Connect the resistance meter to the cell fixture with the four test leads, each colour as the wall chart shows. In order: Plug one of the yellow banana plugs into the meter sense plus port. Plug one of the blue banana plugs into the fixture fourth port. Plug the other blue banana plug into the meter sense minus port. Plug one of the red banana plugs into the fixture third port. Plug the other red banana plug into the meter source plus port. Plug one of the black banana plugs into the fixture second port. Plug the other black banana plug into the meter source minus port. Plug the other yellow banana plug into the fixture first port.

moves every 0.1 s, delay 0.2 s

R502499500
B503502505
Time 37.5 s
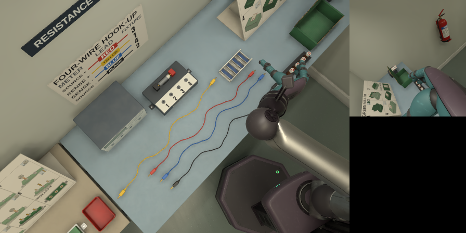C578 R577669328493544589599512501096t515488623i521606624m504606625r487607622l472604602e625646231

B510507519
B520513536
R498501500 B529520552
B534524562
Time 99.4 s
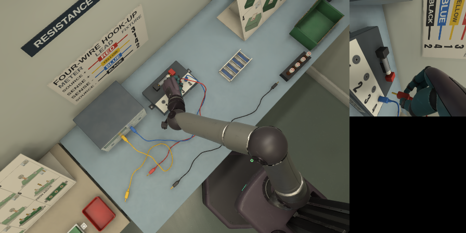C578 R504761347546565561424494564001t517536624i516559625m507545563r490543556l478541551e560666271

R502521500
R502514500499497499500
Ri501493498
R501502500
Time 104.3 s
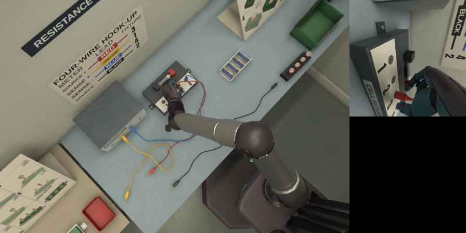C578 R503773346547563562418504558020t516523624i516573626m507544568r490541559l478541552e556671273

R492467474492501507500l500500502
R493462467487502511500l500500502
R495458461483503515500r500500502
R496461455479504519500
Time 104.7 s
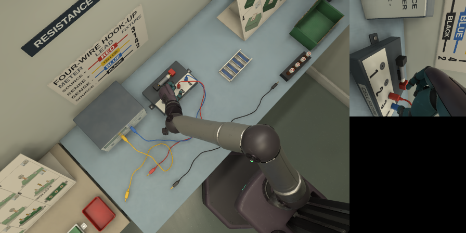C578 R500765339544568558419503558023t515520624i515574626m506543573r490540565l478540556e562665269

R495468449476504522500l501500501
R494481444474504523500
R492496440473504524500l500500501
R491509438473505525500
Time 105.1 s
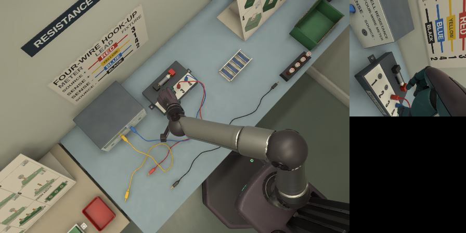C578 R498754324530587539421500561023t515520624i515573626m506543574r490540566l479540559e576656264

R490518436473505525500
R489523435473505525500e506495491
R489526434473504525500e497496487
R491524442476504522500
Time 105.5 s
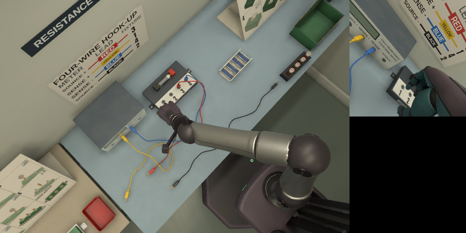C578 R494756305509599513423498564023t515520624i515573626m506543574r490540566l478540559e581653262

R494518456482503516500
R496514469487502511500
R498511477490501508500
R499510480491501507500e475503461
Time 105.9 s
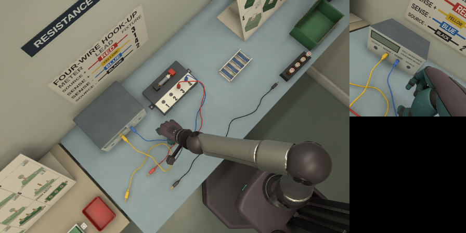C578 R490765284483597485427498568023t515520624i515573626m506543574r490540566l478540559e578652255

R499508481492501507500e476504461
R498507481493501507500e479505467
R496511477491502510500e477508474
R492519467487502514500
